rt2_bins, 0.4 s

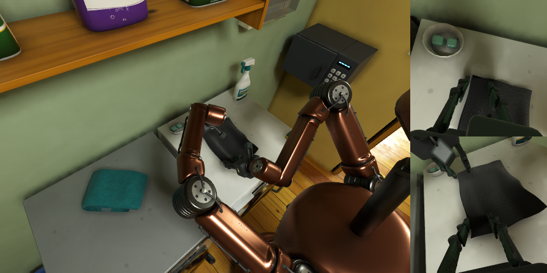R 576 31 30, 62 -17 -77, -21 -98 4, 49. L 800 14 30, 41 -19 -89, -17 -98 13, 50. Camera 330 475 842, 42 -43 -80, -65 -76 7

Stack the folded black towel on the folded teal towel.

0 129 131 126 111 131 128 147 127 124 126 141 125 128 153
